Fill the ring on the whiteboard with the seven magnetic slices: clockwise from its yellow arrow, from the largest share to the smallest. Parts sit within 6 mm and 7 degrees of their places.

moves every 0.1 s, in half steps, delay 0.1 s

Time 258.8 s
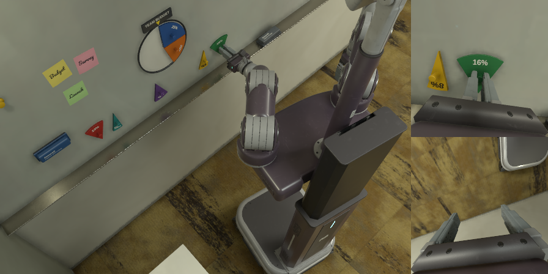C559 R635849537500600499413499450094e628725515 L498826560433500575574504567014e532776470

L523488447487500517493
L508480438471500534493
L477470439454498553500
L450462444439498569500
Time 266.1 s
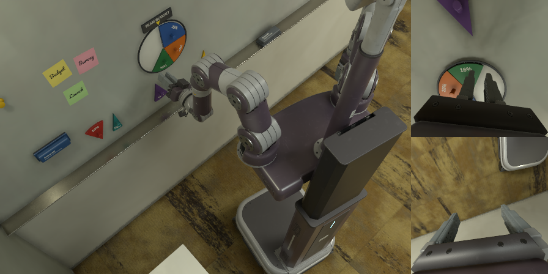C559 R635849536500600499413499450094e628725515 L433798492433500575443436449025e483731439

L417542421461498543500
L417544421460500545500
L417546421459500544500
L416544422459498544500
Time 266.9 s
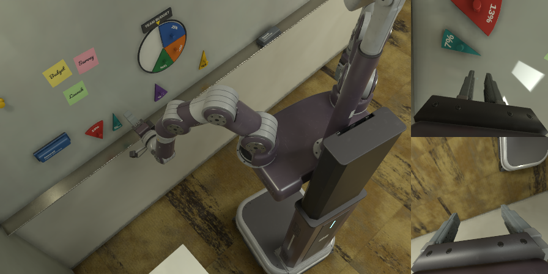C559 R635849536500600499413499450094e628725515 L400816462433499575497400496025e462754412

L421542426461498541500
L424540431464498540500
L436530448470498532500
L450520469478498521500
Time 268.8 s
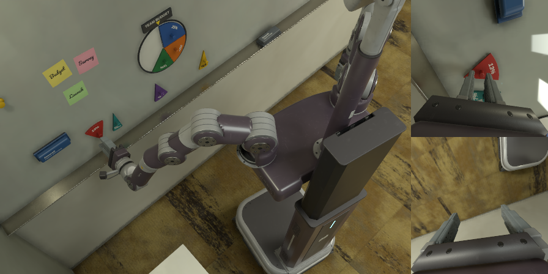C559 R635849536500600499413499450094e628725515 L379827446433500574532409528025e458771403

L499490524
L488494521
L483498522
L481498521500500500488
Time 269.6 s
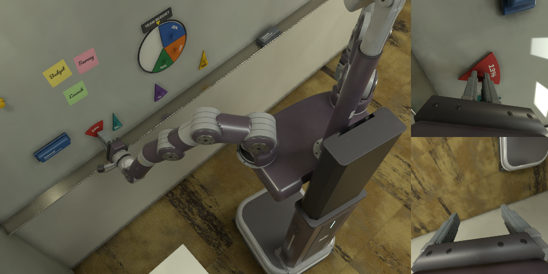C559 R635849536500600499413499450094e628725515 L376827452433500574529408526014e457772407

L499494502
L503494500
L514494485
L528492474503500500493
L551484474510500490493
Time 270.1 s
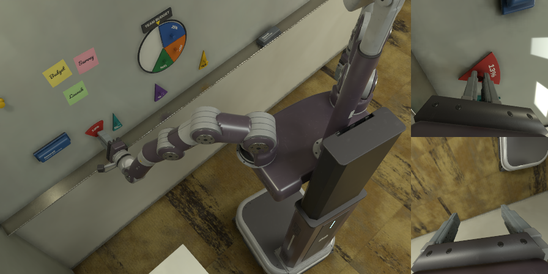C559 R635849536500600499413500450094e628725515 L378826450433500574528408526014e458770406

L564474489519500479493
L573458523533500464500
L578444556544502453500
L582436571552502446500
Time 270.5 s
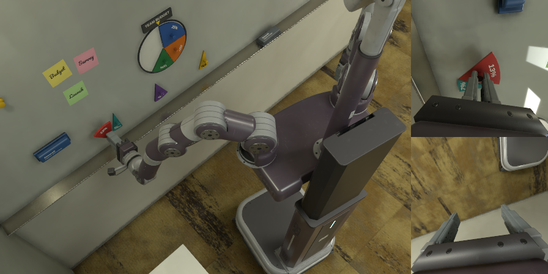C559 R635849536500600499413500450094e628725515 L390820452432501573510401510014e461756409

L584434575554502443500
L587434574555502442500
L585434573555502442500
L587434574555502442500
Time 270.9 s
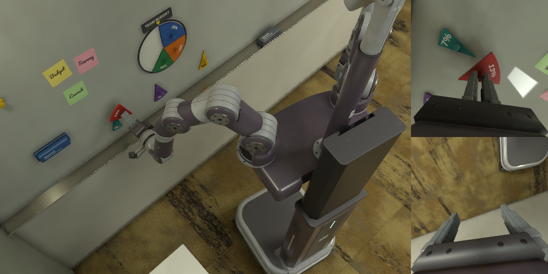C559 R635849536500600499413499450094e628725515 L408807467432501573469409472014e468739420

L585434576554502443500
L585434576554502443500
L585434573555502442500
L582436571554502443500
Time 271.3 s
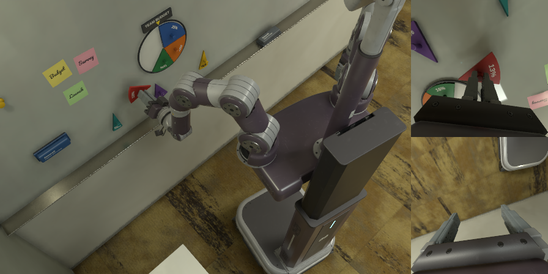C559 R635849536500600499413499450094e628725515 L427792485432501574435452441014e480725433

L579438568552502446500
L560450556540502458500
L537466544528502471500
L506482532514500485500
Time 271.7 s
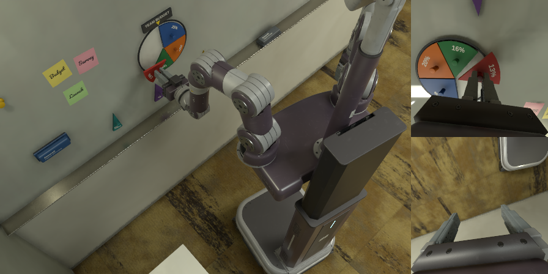C559 R636849536500600499413499450094e628725515 L440782497433500574426493433014e492716440

L487492523
L485498513
L492498504
hold
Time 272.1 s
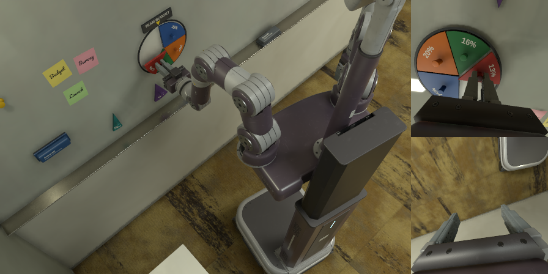C559 R635849536500600499413499450094e628725515 L438781501433500574426496433014e492716441

hold
hold
hold
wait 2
L498500496
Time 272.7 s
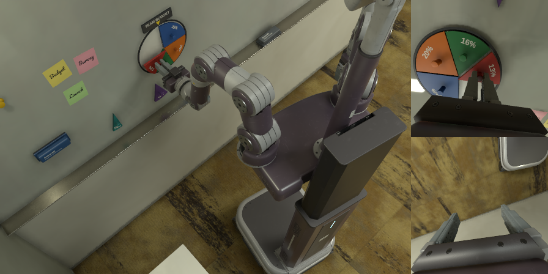C559 R635849536500600499413499450094e628725515 L438781501433500574426496433014e492716441

L496500495
hold
hold
hold
L498496503501500498509
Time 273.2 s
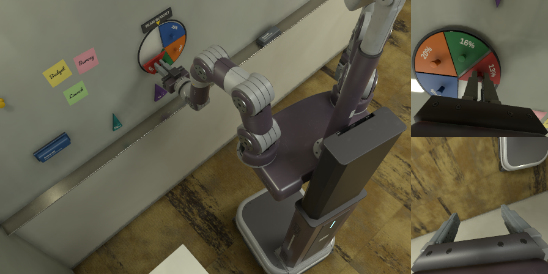C559 R635849536500600499413499450094e628725515 L437781501433500574426496433014e492716441

L492494507
L489496507501500498500
L489500507503500500500
L492500504503500500500
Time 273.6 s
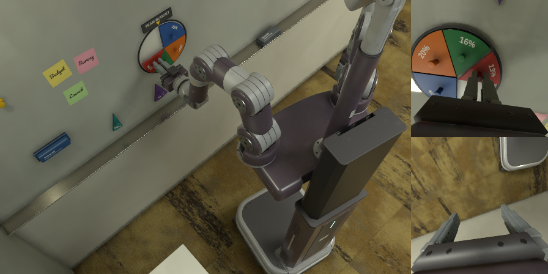C559 R635849536500600499413499450094e628725515 L435781503433500574426498433014e491717442

L496500502501502498500
L496498502
L497498500501500498509
hold
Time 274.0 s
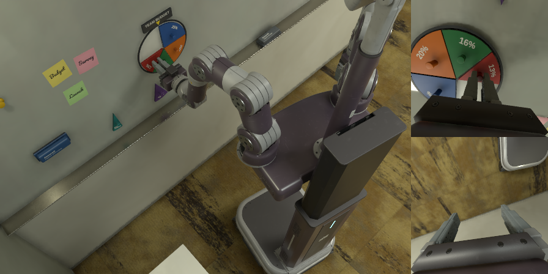C559 R636849536500600499413499450094e628725515 L435781504433500574426499433015e490717442

hold
L497498500
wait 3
L498498499500500500510
hold
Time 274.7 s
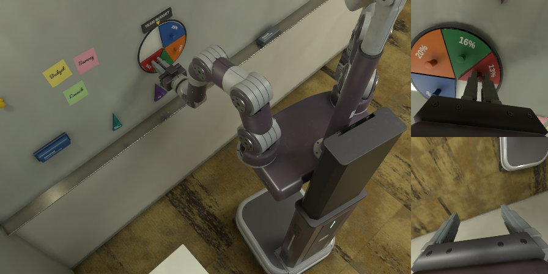C559 R636849536500600499413499450094e628725515 L435781504433500574426499433025e490717442

L500500497
hold
hold
hold
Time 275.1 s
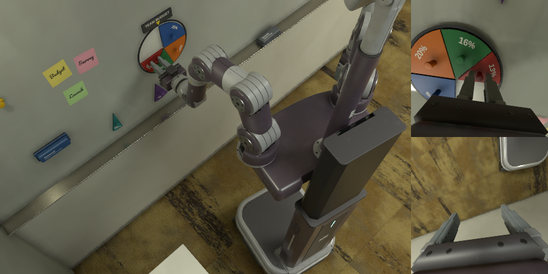C559 R635849536500600499413499450094e628725515 L435781504433500574426499433025e490717442

hold
L518498476
L536502457502500497500
L531516460515500484500
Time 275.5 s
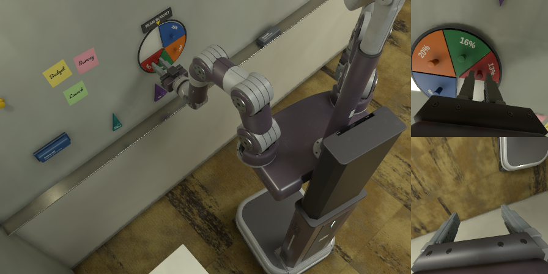C559 R635849536500600499413499450094e628725515 L439782499433501574426502433025e492716440

L514538478530500468500
L502564491549500447500
L495582496565500429500
L495588496571500421500
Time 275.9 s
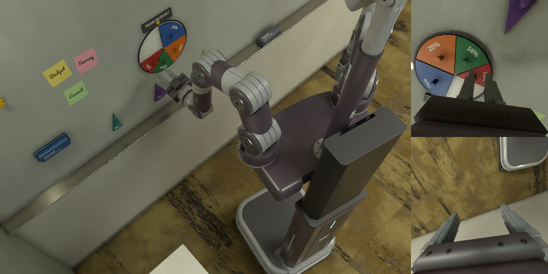C559 R635849536500600499413499450094e628725515 L440794497433500574434547441025e488726443

L498590493572500419500
L499588492572500419500
L498590493572500419500
L495590494572500419500
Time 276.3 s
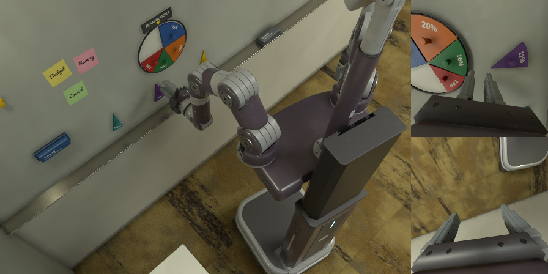C559 R636849536500600499413499450094e628725515 L439812497433500574478596481025e484745447

L495588494570500423500
L493572499557500436500
L492552504541502453500
L495526504522500474500
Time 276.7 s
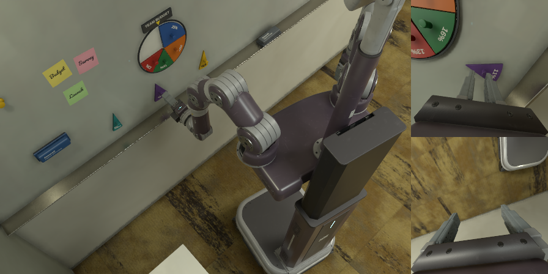C559 R635849536500600499413499450094e628725515 L438829497433499575526593525025e482760448

hold
L498498499
hold
hold
hold
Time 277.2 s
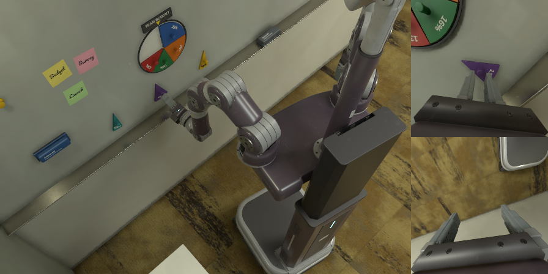C559 R635849536500600499413499450094e628725515 L437829497433500574528593525025e482761448

L490500510
L480502523499502502500
L476500527
L478498521500500500488
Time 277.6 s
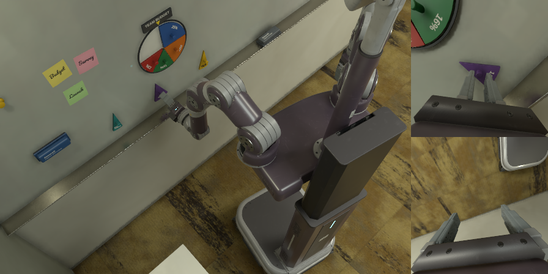C559 R635849536500600499413499450094e628725515 L434830501433500575527593525025e481762449

L487498513
L495500506
hold
L497500500
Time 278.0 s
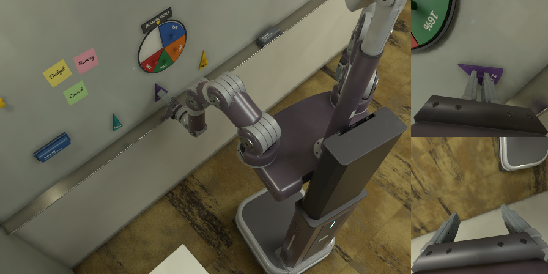C559 R636849536500600499413499450094e628725515 L432829503433499574527593525015e481763450

L500500497
L505500491
L517500478
L530498465497500500485
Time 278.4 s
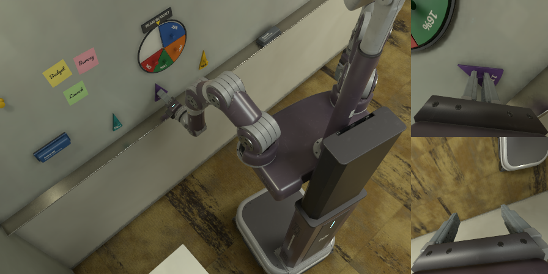C559 R635849536500600499413499450094e628725515 L433830503433500574527593525014e481762449

L537478458487500513500
L534454463474500530500
L520424477454500553500
L508400493437500572500
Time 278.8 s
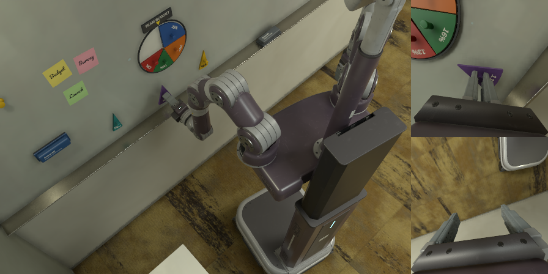C559 R636849536500600499413499450094e628725515 L440821495433500574507600506013e483753447

L502384501426500582500
L503380500424500585500
L503376500423500587500
L503376500424500588500
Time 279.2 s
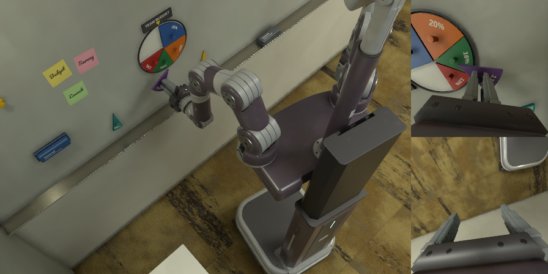C559 R636849536500600499413499450094e628725515 L440794496433501574446568450013e488729443

L502378501427500585500
L500386500430500580500
L498410503444500563500
L492436507461500543500
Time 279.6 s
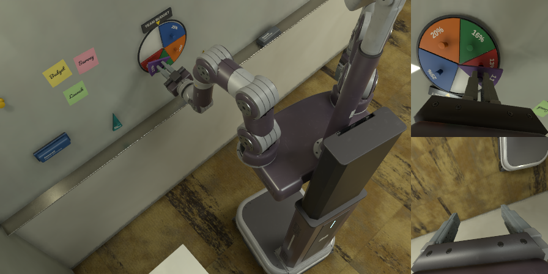C559 R636849536500600499413499450094e628725515 L440773497433501574426506433013e495710436

L485466513480500523500
L481488518494500508500
L485498513
L492500504
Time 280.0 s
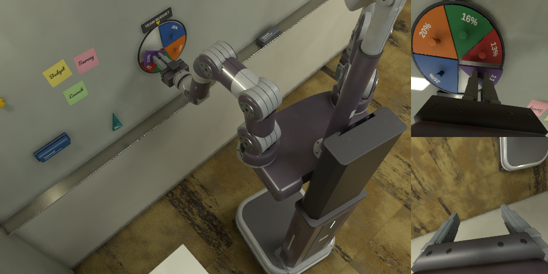C559 R635849536500600499413499450094e628725515 L437771500433500574426497433013e495708436

hold
hold
hold
hold
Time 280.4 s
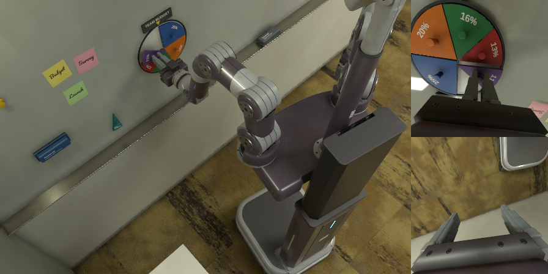C559 R636849536500600499413499450094e628725515 L437770500433500574426497433013e495708436

hold
L492498507500500500509
L485496516
L483496515
L489498507501498498509
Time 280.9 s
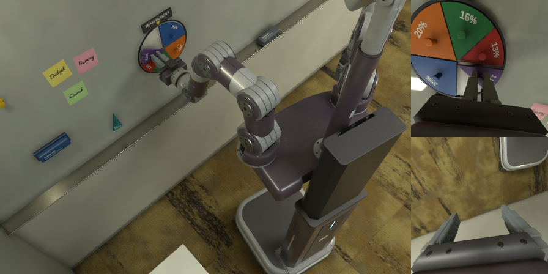C559 R635849536500600499413499450094e628725515 L435770503433500574426497433014e494708437

L493498502
L494498501501500498500
L494498501
L493498502
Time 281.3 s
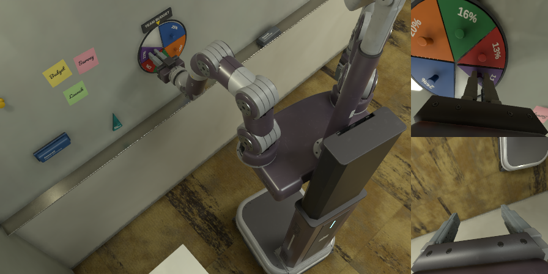C559 R636849536500600499413499450094e628725515 L434770504433501574426498433014e494709438

hold
hold
hold
L497498500
L498498499500500500510
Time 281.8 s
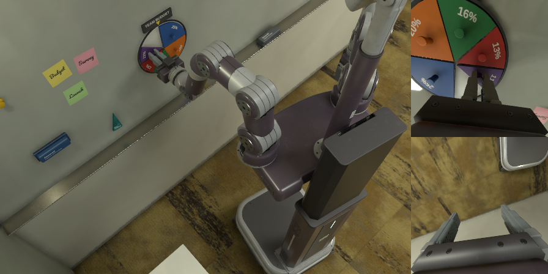C559 R636849536500600499413499450094e628725515 L434770504433501574426498433014e494709438

hold
hold
hold
L501498496
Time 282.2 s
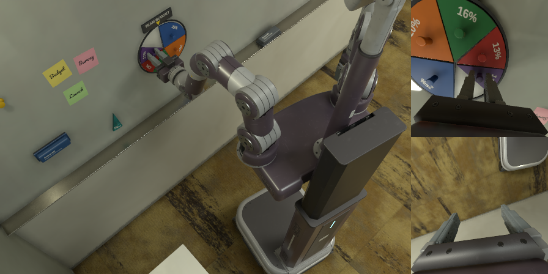C559 R635849536500600499413499450094e628725515 L433770504433501574426498433024e494709438

hold
hold
hold
L521498473
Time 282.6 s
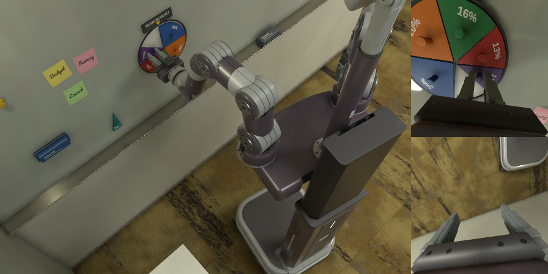C559 R635849536500600499413499450094e628725515 L434770504433501574426498433024e494709438

L541502453501500498500
L546512467511500489500
L541528499524500476500
L546552528541500456500
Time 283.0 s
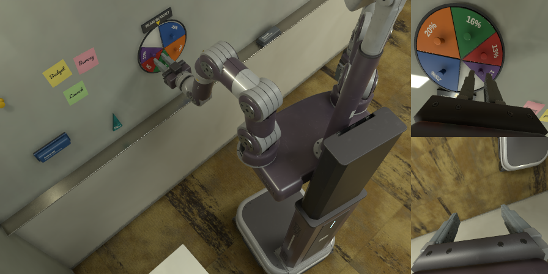C559 R636849536500600499413499450094e628725515 L443774500433501574427516434024e497709437

L555572547554500440500
L560580554561500434500
L564582555564500431500
L565580553564502431500
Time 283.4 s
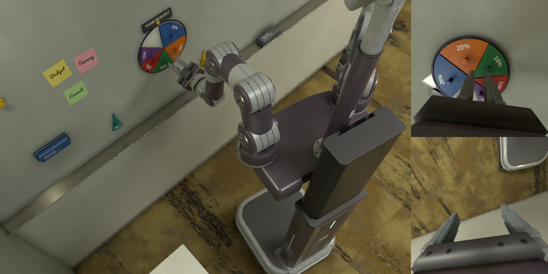C559 R635849536500600499413499450094e628725515 L456791512433500574450573454024e502723451

L565582553564502431500
L564582555565502429500
L566584556563502428500
L566582556563502428500
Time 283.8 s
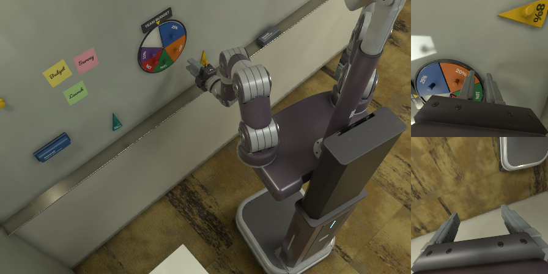C559 R636849536500600499413499450094e628725515 L468807522433500574489599491024e511741461

L564580555563502428500
L562580553562502429500
L560576554559502434500
L543560546546502447500
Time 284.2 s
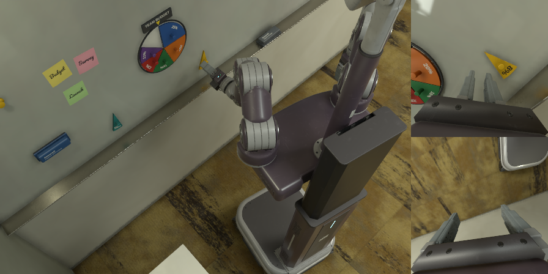C559 R636849536500600499413499450094e628725515 L481824534433499574537586535024e521760467

L526540535532502462500
L510520520517502481500
hold
L497498500
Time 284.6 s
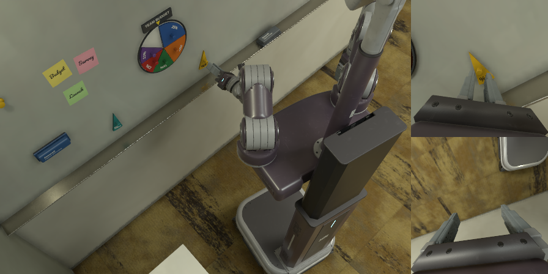C559 R635849536500600499413499450094e628725515 L484830539433499574551572547024e524768467

L498498499498500499500
L498498499
hold
hold
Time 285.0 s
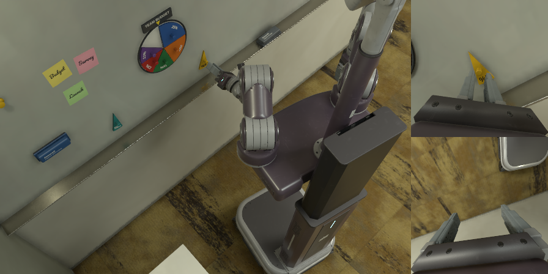C559 R636849536500600499413499450094e628725515 L484830540433500574551572546024e524767468

hold
L488498509
L478498518
L474498523
L478498521501500498489
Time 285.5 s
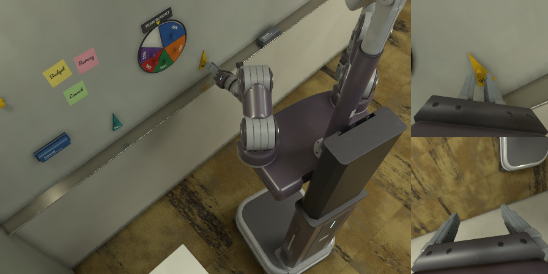C559 R636849536500600499413499450094e628725515 L481830542433500574551572546024e521768468

L487498513
L495496504
hold
hold
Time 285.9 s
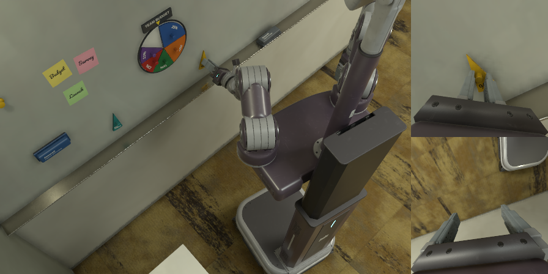C559 R636849536500600499413499450094e628725515 L479829545433500574551572547014e520769469

L501500496500500500497
L505500491
L516500479500500500496
L526494467499500502490
L523480454490500513500
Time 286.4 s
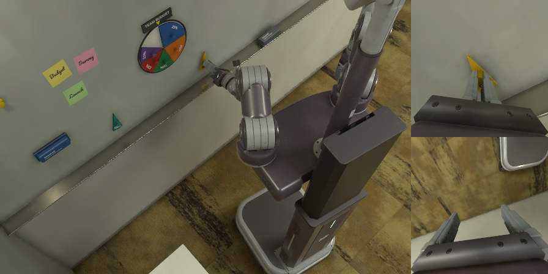C559 R636849536500600499413499450094e628725515 L482830542433500574551572546013e522767468

L507464445479500527500
L480440444463500545500
L455418447448500561500
L440406446439498569500
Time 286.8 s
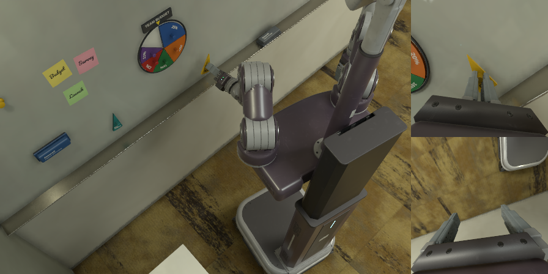C559 R636849536500600499413499450094e628725515 L479818531434500575527593524013e520753465

L439404445437498572500
L439402445438498573500
L439402445438498573500
L436402445437498572500
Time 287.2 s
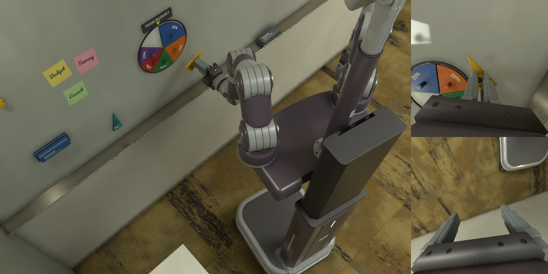C559 R636849536500600499413499450094e628725515 L469801521434500575482597484013e511732458

L436402445437498572500
L439402445437498572500
L439404445437498572500
L439404445439500572500
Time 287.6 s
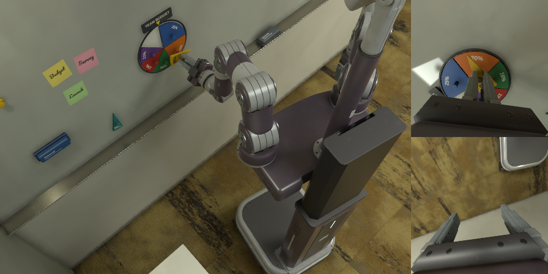C559 R635849536500600499413499450094e628725515 L455779509433501575437552443013e504714445

L442408448442500569500
L449428461453498555500
L460450479466498537500
L470474500484498518500
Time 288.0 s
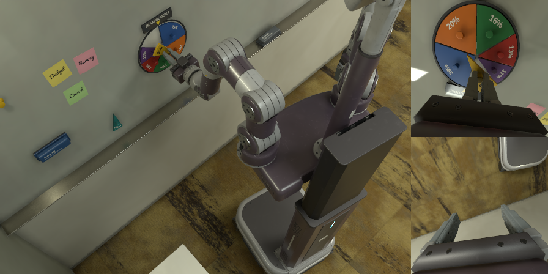C559 R636849536500600499413499450094e628725515 L445765501433500575426505433013e502702434

L477490513495498506500
L486498512
L492498507
L497498498
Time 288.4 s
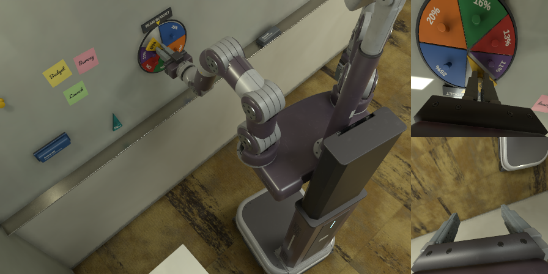C559 R635849536500600499413499450094e628725515 L441763504433500574426498433013e501702435

hold
hold
hold
hold
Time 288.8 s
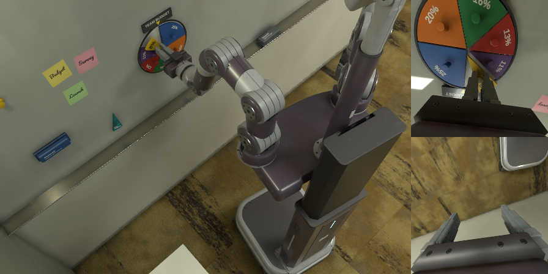C559 R635849536500600499413499450094e628725515 L441763504433500574426498433013e501702435

L495500504500500500509
L491500508
L488498509
L488498506501502498509
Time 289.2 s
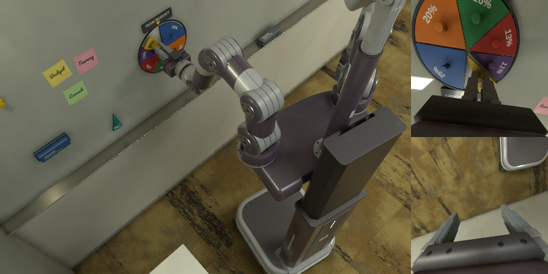C559 R635849536500600499413499450094e628725515 L439763506433500574426498433014e500703436

L490498503
L494496501
L496496499
L494498501
